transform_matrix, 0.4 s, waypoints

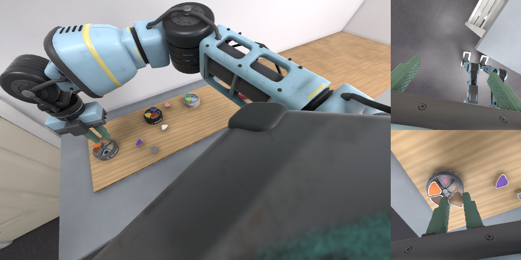R 557 -2 895, -1 -1 -100, -46 -89 1, 23. L 360 318 998, -1 0 -100, 0 -100 0, 110. Base. Head -46 54. Camera 181 -52 1251, 41 -42 -81, -72 -70 0
right matrix: 0.888 -0.459 -0.008 0.557 -0.459 -0.888 -0.010 -0.002 -0.002 0.012 -1.000 0.895; gripper: 0.023
left matrix: 1.000 0.000 -0.007 0.360 0.000 -1.000 -0.001 0.318 -0.007 0.001 -1.000 0.998; gripper: 0.110
base: 0.000 0.000 0.000
head: -0.800 0.949

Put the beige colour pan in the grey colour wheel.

right matrix: 0.890 -0.455 -0.001 0.558 -0.455 -0.890 -0.007 -0.001 0.002 0.007 -1.000 0.894; gripper: 0.020
left matrix: 1.000 0.000 -0.006 0.360 0.000 -1.000 -0.002 0.318 -0.006 0.002 -1.000 0.998
